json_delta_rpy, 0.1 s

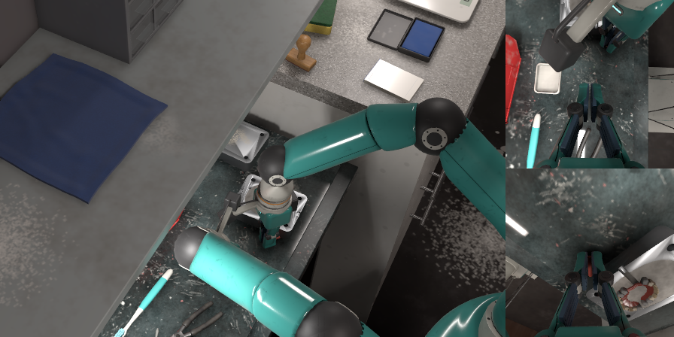R 570 -136 18, 0 0 -100, 76 -65 0, 5. L 606 -30 87, 1 -56 -83, -100 -1 0, 2. Camera 275 735 1418, 22 -57 -79, -90 -44 6

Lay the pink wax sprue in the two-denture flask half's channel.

{"right": {"position": {"x": 0.8, "y": 0.8, "z": 9.7}, "rotation": {"roll": 0.0, "pitch": 0.1, "yaw": 0.3}, "grip": 0.03}, "left": {"grip": 0.06}}
